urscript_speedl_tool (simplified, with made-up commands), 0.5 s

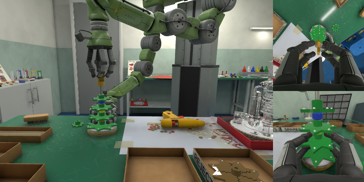R -133 218 618, 5 6 -100, -100 -1 -5, 30, tips 18 -23 147, 18 23 146, -18 23 147, -18 -23 146. L -131 49 614, 0 100 1, -73 -1 68, 19, tips 19 18 147, 18 -17 146, -18 -16 146, -18 17 146. Base. Camera 270, 0 18 98, 100 -1 0

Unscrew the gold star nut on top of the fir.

right: speedl(in_tool([-0.005, -0.001, -0.001, 0.00, 0.00, 0.00]), a=5)
right: rq_move(195)
right: set_thumb([0.000, 0.000, 0.000])
right: set_index([0.000, 0.000, 0.000])
right: set_middle([0.000, -0.002, 0.000])
right: set_ring([0.000, 0.000, 0.000])
left: speedl(in_tool([0.000, 0.000, 0.003, 0.00, 0.00, 0.00]), a=5)
left: rq_move(255)
left: set_thumb([0.000, -0.020, 0.000])
left: set_index([0.000, 0.015, 0.001])
left: set_middle([0.000, 0.017, 0.000])
left: set_ring([0.000, -0.017, 0.001])
set_base([0.000, 0.000, 0.000])
